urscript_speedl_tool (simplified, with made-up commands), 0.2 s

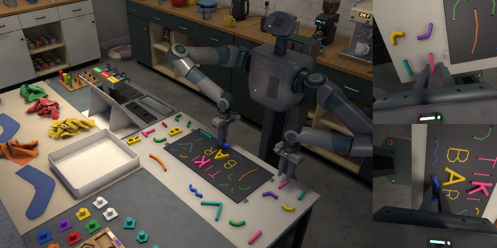R 181 1114 1430, -1 100 0, -77 -1 -64, 17. L 452 1115 1159, 0 100 1, -63 -1 77, 33. Base. Camera 1171, -1 57 82, 100 1 0

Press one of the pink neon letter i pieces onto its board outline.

right: speedl(in_tool([-0.005, -0.022, 0.017, -0.03, 0.00, 0.03]), a=5)
right: rq_move(242)
left: speedl(in_tool([-0.004, -0.023, 0.018, 0.00, 0.00, 0.00]), a=5)
left: rq_move(190)
set_base([0.000, 0.000, 0.00])
